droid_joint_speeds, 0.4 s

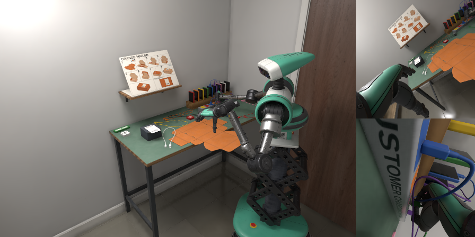R joints 54 40 -34 40 -23 -69 21, 531 -692 901, -49 -76 -43, 82 -57 6, 2, tips 15 35 106, 18 59 107, 7 45 63, -10 43 56, -22 42 51. L joints 7 48 45 132 85 -96 -6, 369 343 1129, 24 -13 -96, -84 46 -27, 96, tips 15 12 123, 21 -106 124, 4 -106 125, -13 -107 122, -28 -104 102. Torso joints 273. Base. Camera -9 1571 1763, 37 -83 -42, -92 -40 -4

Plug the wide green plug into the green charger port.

[0.16, -0.14, -0.04, -0.33, -0.09, 0.04, 0.09, 1.00, 0.000, 0.000, 0.000, 0.000, 0.000, 0.000, 0.000, 0.000, 0.000, 0.000, 0.000, 0.000, 0.000, 0.000, 0.000, 0.00, 0.01, -0.01, 0.00, 0.00, 0.00, 0.01, 0.00, 0.000, 0.000, 0.000, 0.000, 0.000, 0.000, 0.000, 0.000, 0.000, 0.000, 0.000, 0.000, 0.000, 0.000, 0.000, 0.000, 0.000, 0.000, 0.000]
